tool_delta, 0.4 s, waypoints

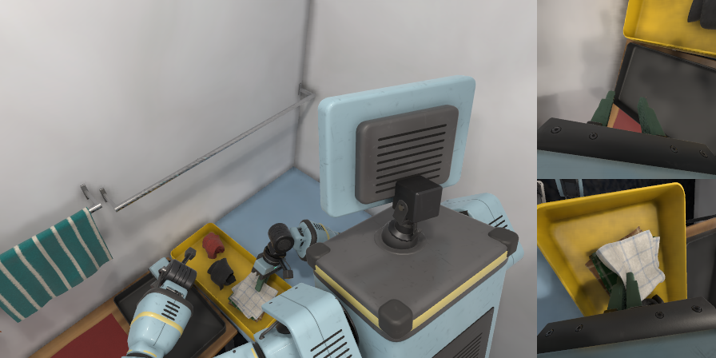R -6 1046 553, -31 90 -32, -63 -45 -64, 3. L -304 928 511, -46 79 41, 60 61 -52, 40. Base. Camera 1099, 2 70 72, 100 -2 0

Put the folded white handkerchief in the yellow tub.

R500492502507499500499 L500500500 B500500500
